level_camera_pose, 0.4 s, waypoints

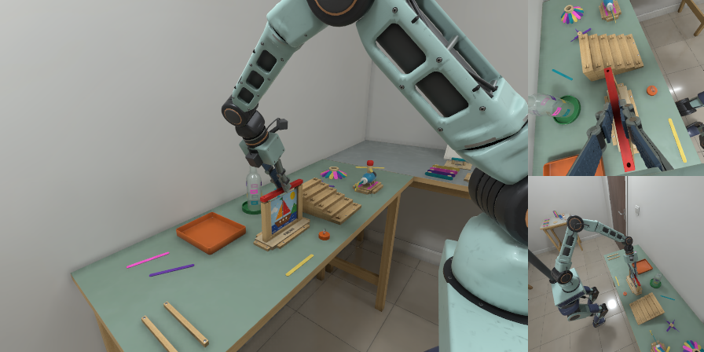R 42 309 763, 35 85 39, 74 0 -67, 15. Base. Camera 476, -1 35 94, 100 4 0
R510577441535585539574500433015 B500500500

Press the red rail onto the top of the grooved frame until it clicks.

R510580441535585539574500433000
